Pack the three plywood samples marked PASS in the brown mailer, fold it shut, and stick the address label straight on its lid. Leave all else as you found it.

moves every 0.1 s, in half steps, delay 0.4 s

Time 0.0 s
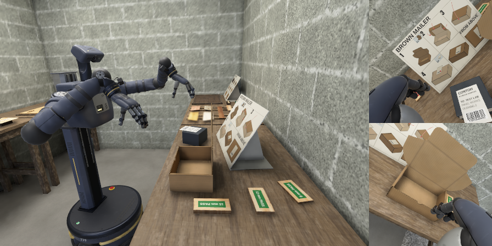C518 R440563447500600500597500475096t515488623i521606624m504606625r487607622l472604602e358558420 L492553544500600500403500525096t515512623i521394624m504394625r487393622l472396602e447540620

hold
Rt500499499i500502499
Rt500492497i500509496m500505498r500503499
Rt499485492i500517490m500514492r500509495l499505497
Rt501480487i500522485m500516489r500515490l499511492
Rt501484487m500514488r500516488l498517485
Rt500491492i500509491m500509492l499513488
Ri500504495m500508494r500508493
Rt500498498r500506495l499504495
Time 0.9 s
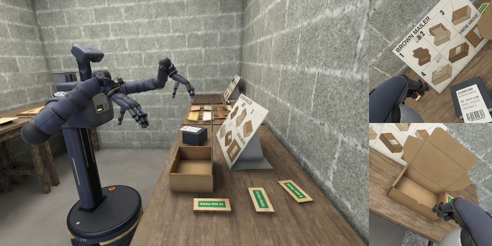C518 R440563447500600500597500475096t515480620i521612621m504612622r487610620l472606601e358558420 L492553544500600500403500525096t515512623i521394624m504394625r487393622l472396602e447540620

Rl499503496
hold
R501500504503500500500
R503502511508502500500
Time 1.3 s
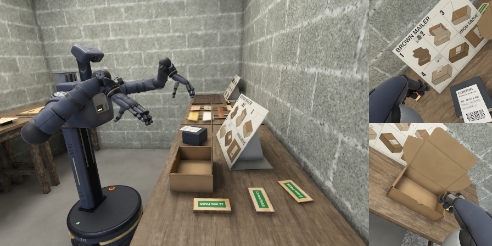C518 R440563447500600500597500475096t515464608i521629608m504628610r487627608l470622587e358558420 L492553544500600500403500525096t515512623i521394624m504394625r487393622l472396602e447540620

R504504518514504497500e496498499
R505504526520504497500e492496497
R505502531525506497500e492498497
R507502538533508499500e496500499
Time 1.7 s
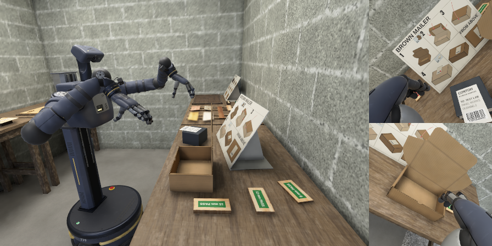C518 R440563448500600500597500475096t515463607i521630607m504631608r487631604l470623586e359559420 L492553544500600500403500525096t515512623i521394624m504394625r487393622l472396602e447540620

R507500544538508499500e492500497
R507498550544510499500e489500497
R505494554551514503500e489500497
R505490557557518506500e489498497
